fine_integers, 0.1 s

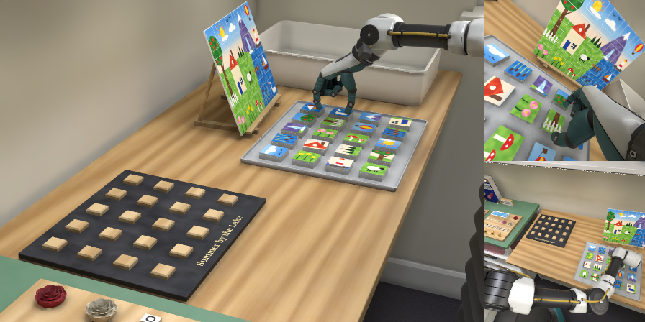R 419 -663 59, 0 0 -100, 97 -24 0, 37, tips 15 11 124, 16 82 125, 6 44 74, -10 40 66, -22 39 59. Base. Camera 349 1041 686, 15 -90 -42, -98 -18 3
41866,-66262,5943,-24671,-19375,-3,3712,1518,1063,12439,1563,8199,12524,594,4351,7370,-1016,4007,6591,-2154,3932,5921,0,0,0

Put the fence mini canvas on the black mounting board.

41869,-66299,5774,-24575,-19491,4,2408,1568,2345,12339,1613,6862,12424,652,4349,7240,-1016,4006,6404,-2094,3929,5838,13,-22,1
